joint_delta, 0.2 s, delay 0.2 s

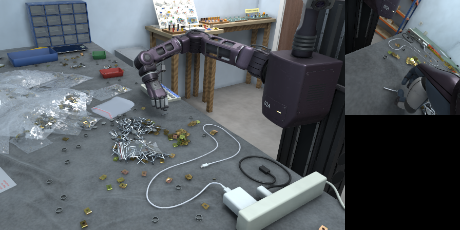R joints 109 62 -118 89 138 -77 -82, 438 -254 26, -9 -1 -100, -17 99 0, 5, tips 14 27 91, 15 52 91, 5 37 62, -9 34 55, -18 33 49. Torso joints 433. Base. Camera 726 705 512, -29 -84 -45, -95 32 1

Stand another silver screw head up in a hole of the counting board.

R468515497517485538497499t500500500i500500500m500500500r500500500l500500499 B500500500
